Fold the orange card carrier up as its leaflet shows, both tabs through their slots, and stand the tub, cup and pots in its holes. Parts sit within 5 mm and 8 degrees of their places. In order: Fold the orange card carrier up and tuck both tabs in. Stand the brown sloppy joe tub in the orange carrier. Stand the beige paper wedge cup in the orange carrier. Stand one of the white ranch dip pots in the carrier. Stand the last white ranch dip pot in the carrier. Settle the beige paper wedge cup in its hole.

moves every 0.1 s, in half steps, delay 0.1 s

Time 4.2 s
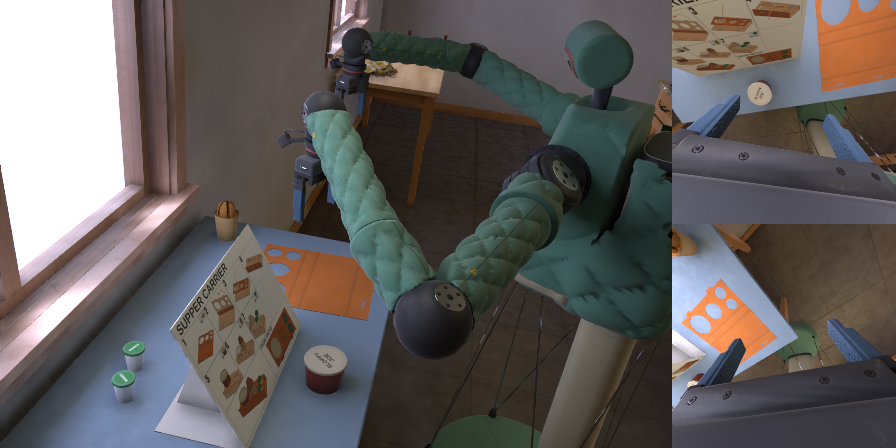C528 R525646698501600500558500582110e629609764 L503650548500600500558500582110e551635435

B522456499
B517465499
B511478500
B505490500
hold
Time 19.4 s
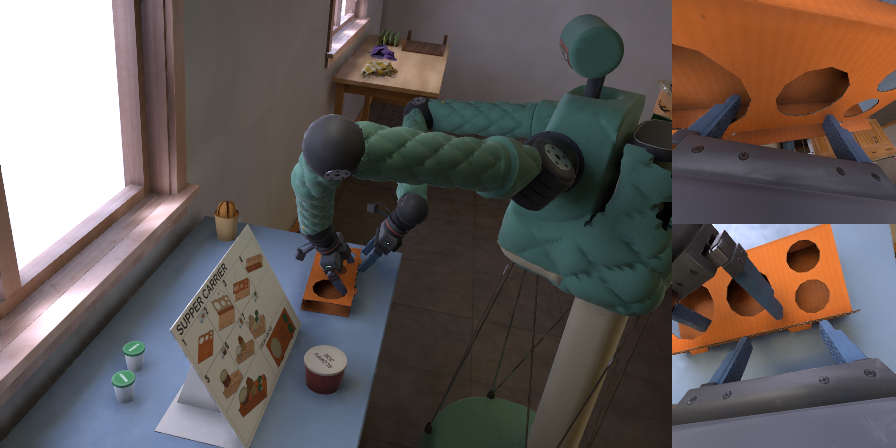C528 R541730627447585506514503599090e588654744 L532736613549585522512469594110e510600513

R516510501
R512506499
hold
hold
hold
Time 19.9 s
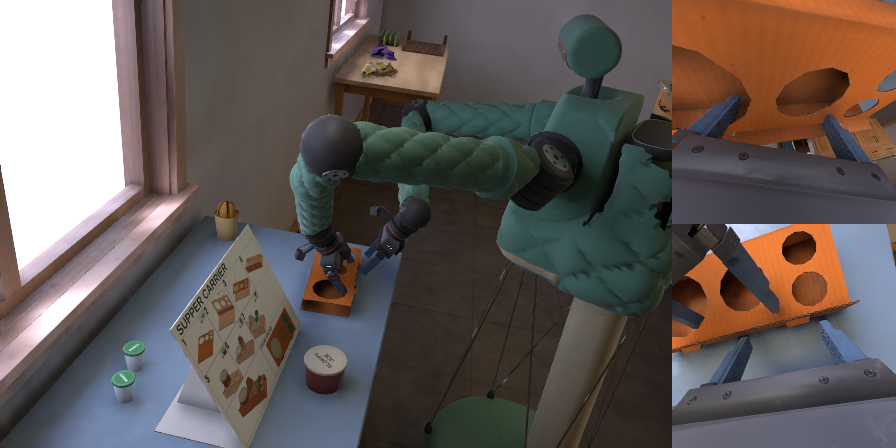C528 R543732627447585509517500599090e587655743 L532736613549584522512469594110e510600513

hold
L502500500
L500490500
L487474495
R506492501 L473458487
R516476499 L463442481
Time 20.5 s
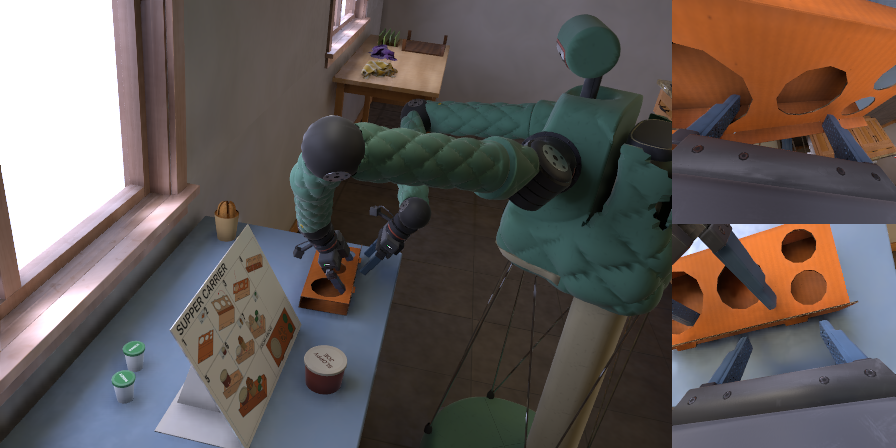C528 R543732627448585509517500599090e587654742 L529733613549584522513468594110e511599511

R520458498500500500515 L465432479
R499440506500504498500 L475428468499500504500
R472434514500506498500e500468510 L491436455497500507500
R453448518500508498500e502476510 L497456447496500509500e547510431
R449466519500508498500 L498476443494498509500e544522436
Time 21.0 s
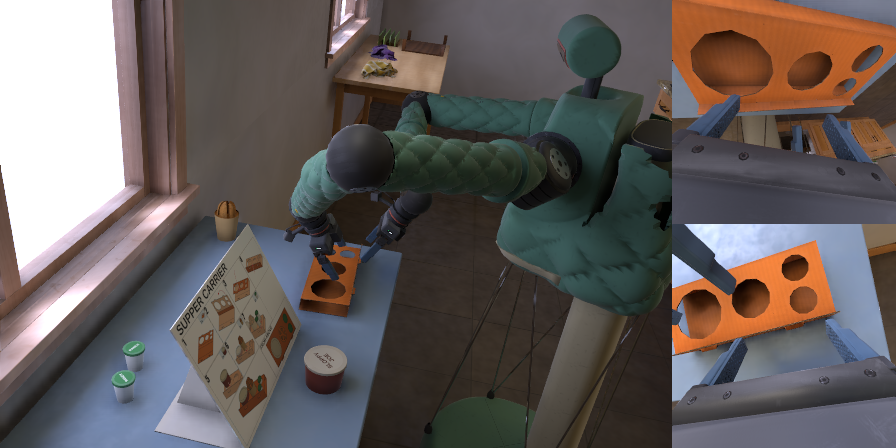C528 R541719628449585510519500598105e587648744 L523717604546586522513469594110e522596494

R449478519500508498500 L496488444493498508500
R449480521498506498500 L498490441493498508500
R451482520498506500500 L501490445495500507500e532494467
R453484520500506500500 L501492447496500509500e523456491
R455484518500506500500 L499492447494500509500e515426511
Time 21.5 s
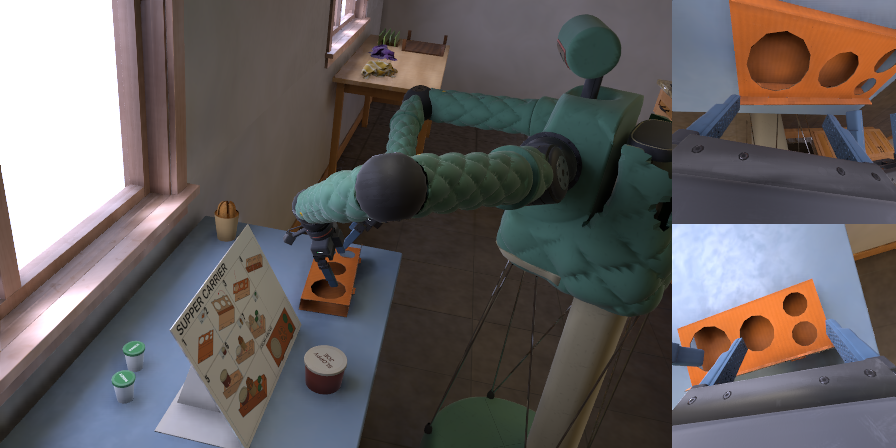C528 R528714633451586512525501597105e587644746 L522715590539590520514473595110e535601478

R453486520500508498500 L499494445493498508500e512420520
R441482523500508498500 L498492431494498509500e523420514
R422476529500510498500 L496490411492498512500e537422502
R405472534497512496500 L494490393493498516500e549422498
R399470535497514496500 L493488389491498516500
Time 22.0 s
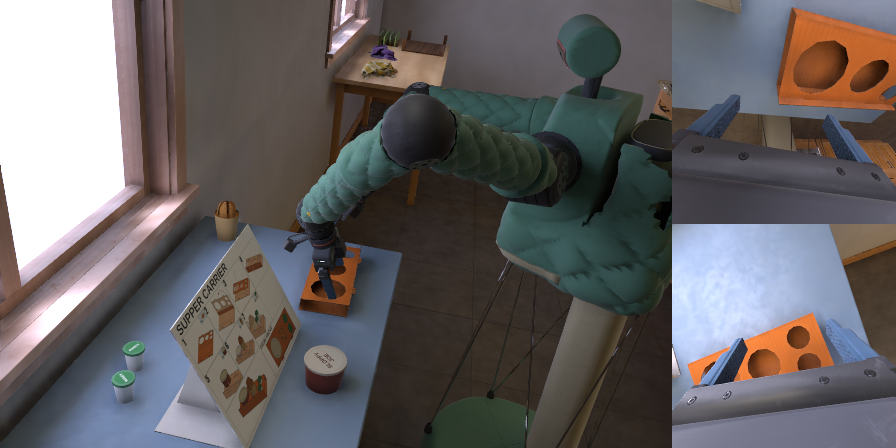C528 R511710639454587515533500595105e586641745 L520714572531594515514480597110e543577480

R398470538498514498500 L495488389491498516500
R396470538500514498500 L494488385489498517500
R396470540500514498500e475500460 L494490385489498517500e544446507
R396470538500514498500 L492488385489498517500e540450508
R400472539497514496500 L493490389491498516500e536460505
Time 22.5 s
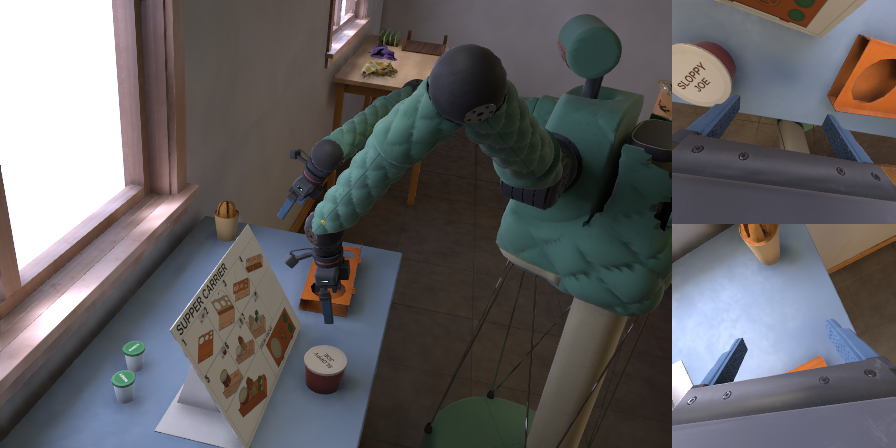C528 R484703648459589520544501590105e582638739 L518712543516598509515489598110e558557480

R396468538497514496500 L493492387491498516500
R398472538500514498500 L494500395491498514500
R395474536500514498500 L495506407491498514500
R403480537500514498500 L499518437492498512500
R417490532500512498500 L500528469496498509500
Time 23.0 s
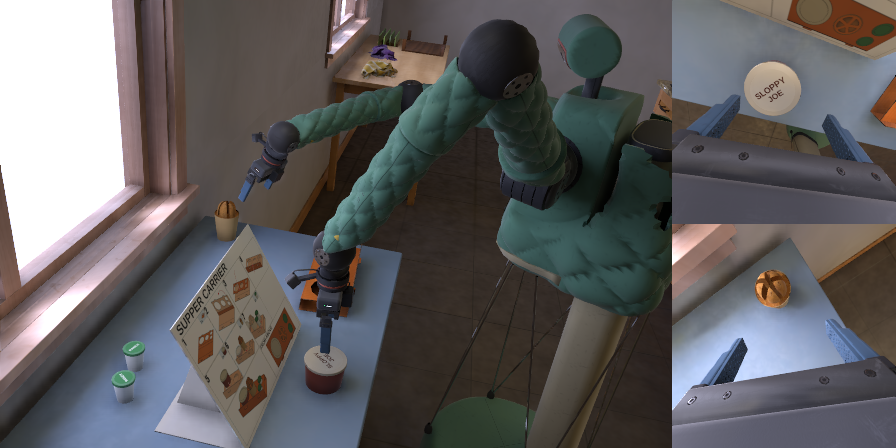C528 R457697658465591523555500583105e576635726 L516712516503600502514498599110e568547481

R440506525500510500500 L502526489497498505500
R470524512500506500500 L502514498
R493526506500504502500
R502512502
hold
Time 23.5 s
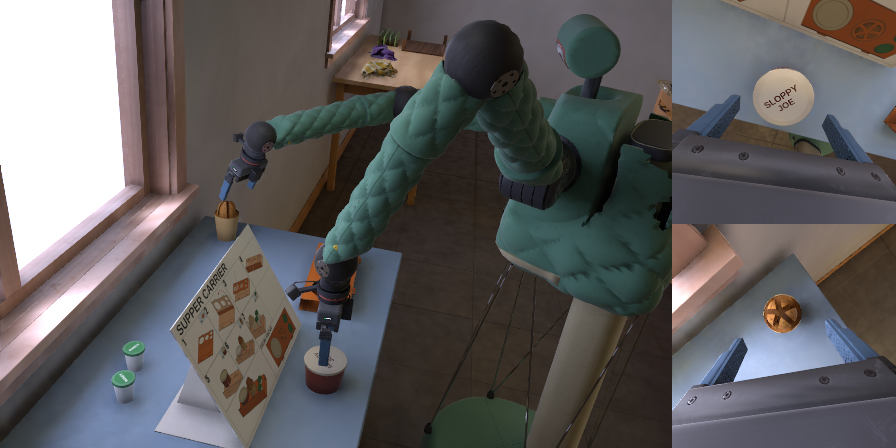C528 R445701662468591525561500579105e571637715 L515717514501600500513500599110e564548484

L504496501
hold
hold
hold
L500498502
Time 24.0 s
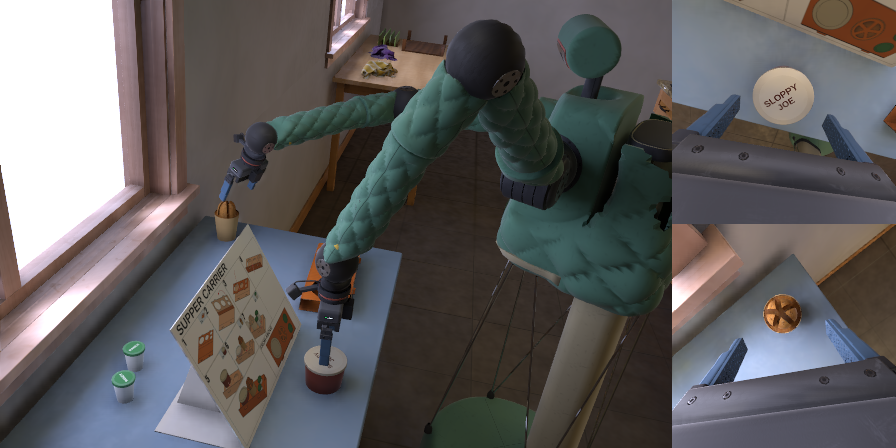C528 R445701662468591525561500579105e571637715 L516717514500600500513500599110e564547484

Le484514501
hold
hold
hold
L504520497
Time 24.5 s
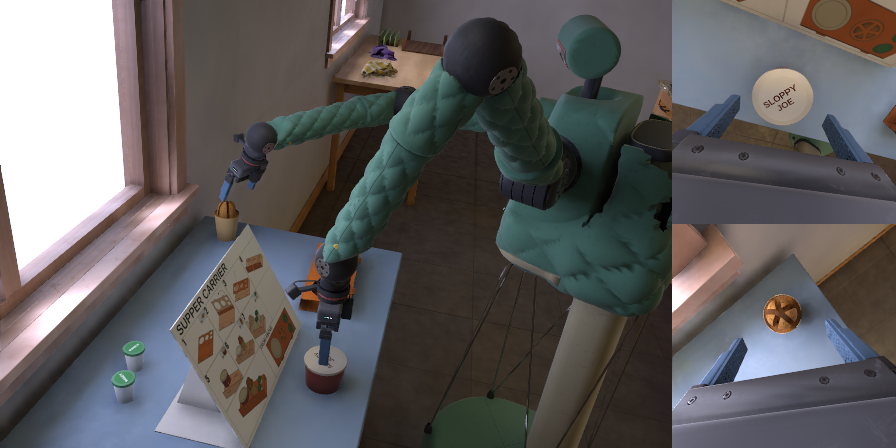C528 R445701662468591525561500579105e571638715 L515717514500600500513500599110e563547485

L505540497
L506554499
L504552499
L502544502498500502500
L504530501
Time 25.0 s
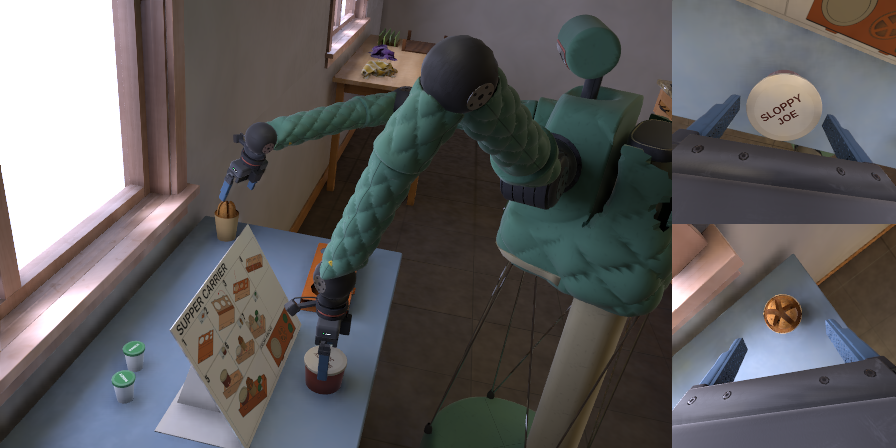C528 R445701662468591525561500579105e571638715 L515728514501600500513500599110e556554485

L504514501
hold
hold
hold
L502498500500500500493
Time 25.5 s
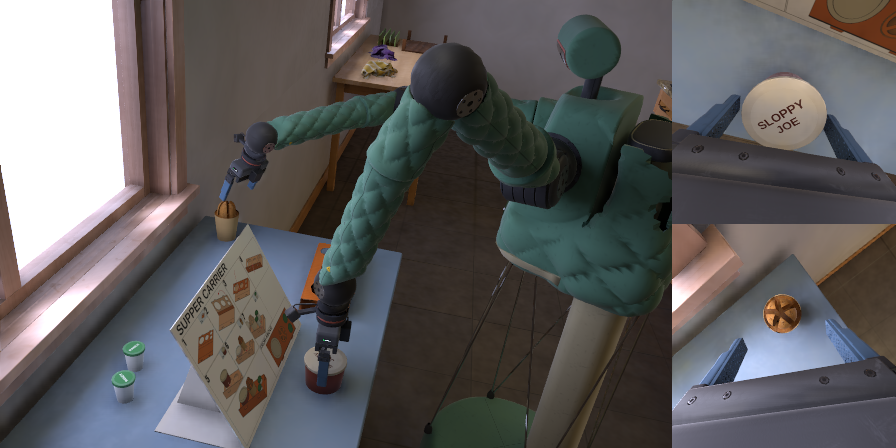C528 R445701662468591525561500579105e571637716 L516731514500600500513500599110e552557485

hold
hold
L504496501500500500493
hold
L504496501500500500493
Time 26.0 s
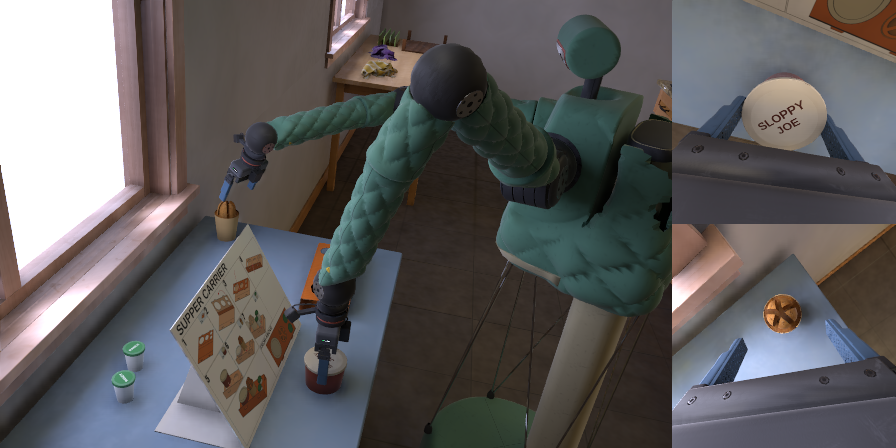C528 R445701662468591525561500579105e571637715 L515731514500600500513500599096e552557485

hold
hold
L502492502
L503470504500500500493
L504444509500500500504
L505432542
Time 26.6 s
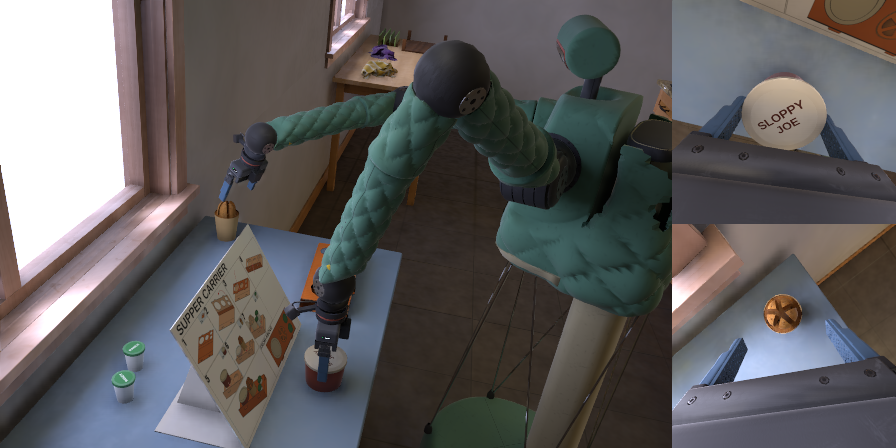C528 R445701662468591525561500579105e571638715 L515728514500600500513500599095e554556485

L508434576
L507450603e478488529
L505468611e463504528
L505480613
L506482615
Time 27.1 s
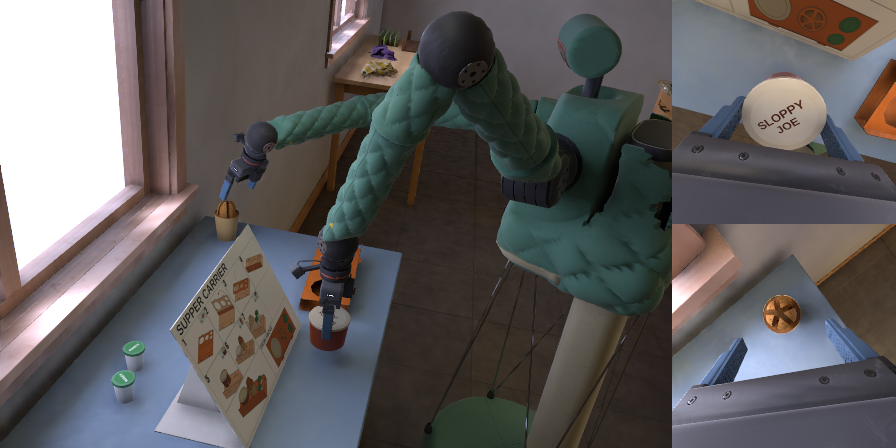C528 R445701662468591525561500579105e571637715 L516716536500600499513501599095e554547492

L507482613
L508482615e447536519
L510482616e442538526
L509482619e439540531
L506482617e438540537
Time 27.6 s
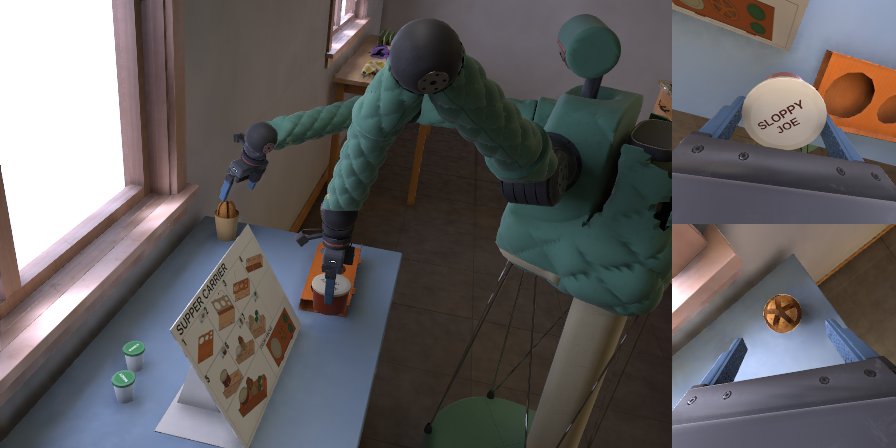C528 R445701662468591525561500579105e571637715 L517713565500600499512501599095e544551499

L505486611e437536548
R504496499 L507490601
L508496586
L506508558
L505518532
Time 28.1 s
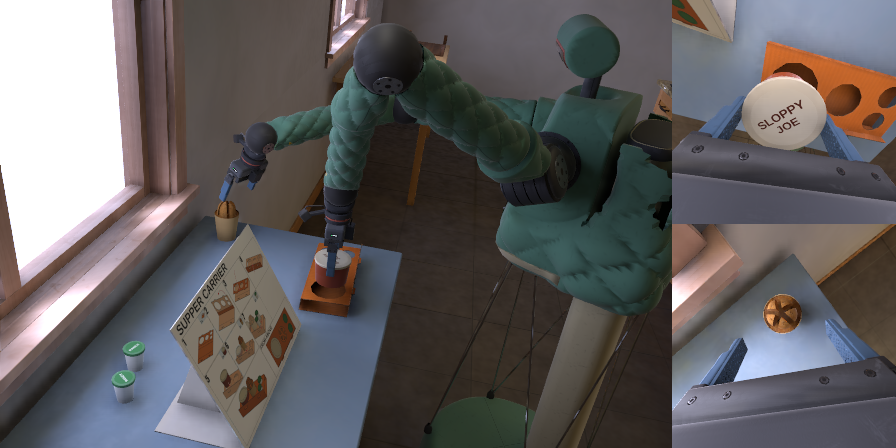C528 R445701662468591525561500579105e571637715 L518711590500600499512501599095e531557511

L504516511
hold
hold
hold
hold
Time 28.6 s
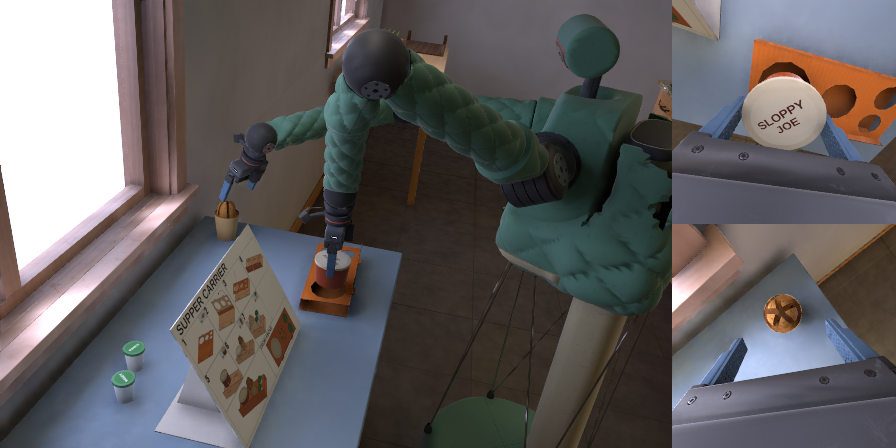C528 R445701662468591525561500579105e571637715 L518714593500600500513500599095e527560514

hold
hold
L504494499
hold
hold
hold
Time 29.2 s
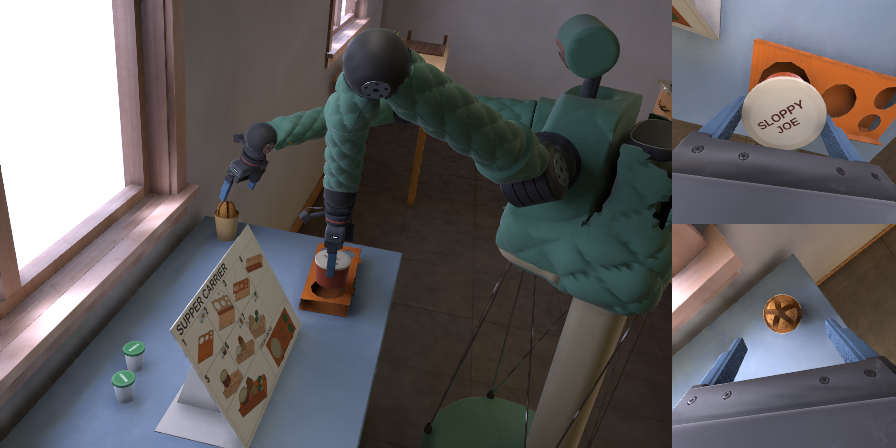C528 R445701662468591525561500579105e571637715 L518714593500600500513500599095e527560514

R493518508500500500491 L498512500
R484542512 L494532501
R477566517 L496546501e461544527
R474572520 L500548500
R478572521 L504544499
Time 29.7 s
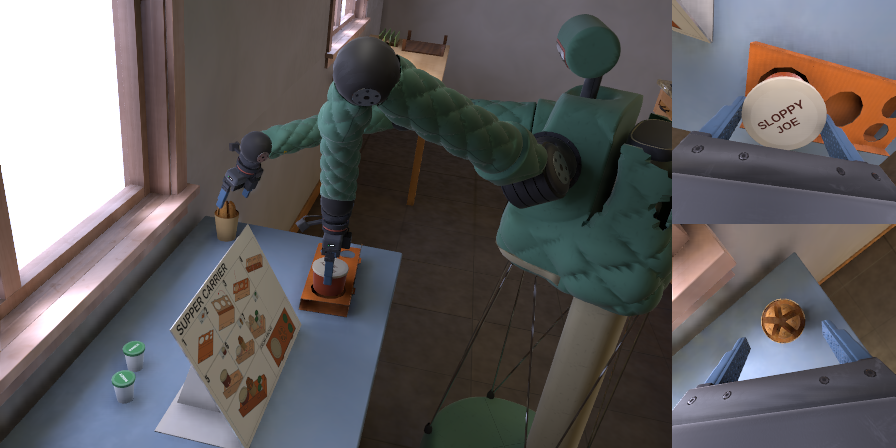C528 R441711665468591525561500579096e570642712 L517722593501600500513500599095e523564517

R481558518 L504536499
R488542513 L504526499
R494530509 L506518499
R499514506 L504508501
hold
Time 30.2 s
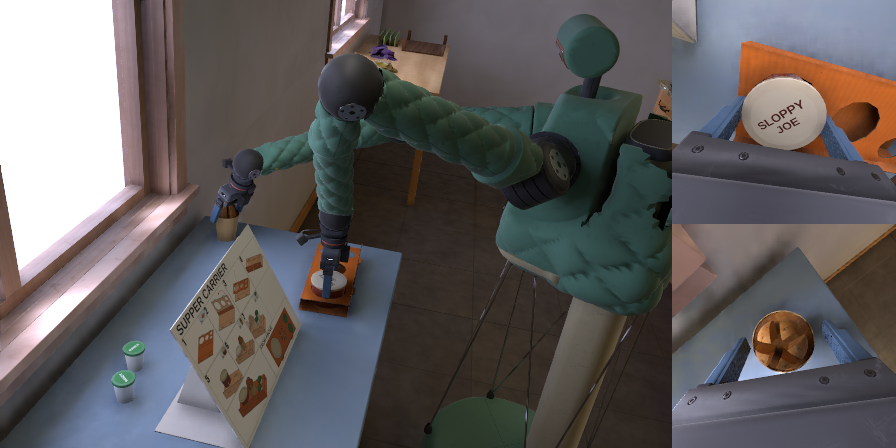C528 R436725668468591525561500579096e570650705 L517731593500600500512500599095e517572519

R502496500
hold
R504496499498500500493 L504498499500500502515
hold
R504496501500500500500
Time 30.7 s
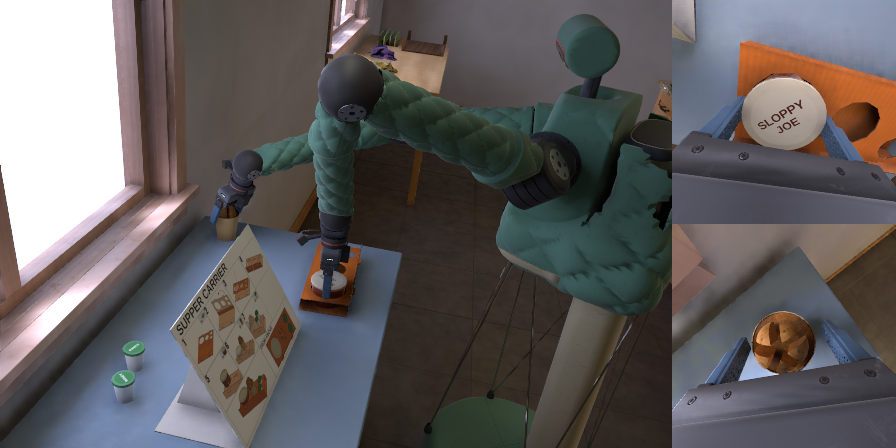C528 R436725668468591524561500579089e570650705 L517731593500600500513500599105e517573519

R504496499500500500493
hold
R504496501500500500493
hold
R504496501500500500493
